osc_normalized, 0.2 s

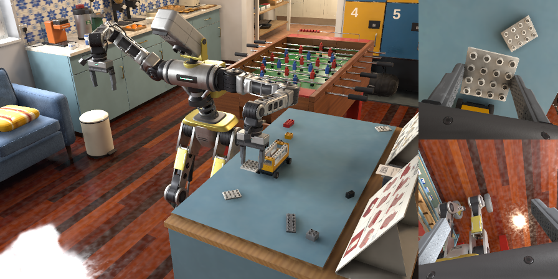R 377 -272 1141, 0 0 -100, 0 -100 0, 110. L 423 502 960, 10 0 -100, -1 -100 0, 63. Base. Camera 1621 1117 1743, -74 -50 -45, -53 84 -5

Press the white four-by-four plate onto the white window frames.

[0.000, 0.000, 0.000, 0.000, 0.000, 0.000, -1.00, 0.000, 0.000, 0.000, 0.000, 0.000, 0.000, 0.04, -0.371, 0.000, 0.002]
